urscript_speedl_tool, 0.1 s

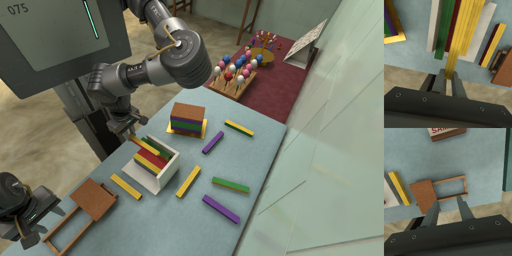R -360 585 111, 1 100 0, -56 0 -83, 42. L -212 608 424, 1 100 1, -55 1 -83, 18. Base. Camera 741, 4 79 61, 100 -5 0

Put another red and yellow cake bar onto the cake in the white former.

speedl(in_tool([0.000, 0.000, 0.000, 0.00, 0.00, 0.00]), a=5) # right
rq_move(158) # right
speedl(in_tool([0.003, -0.003, 0.011, 0.00, 0.00, 0.00]), a=5) # left
rq_move(221) # left
set_base([0.000, 0.000, 0.00])
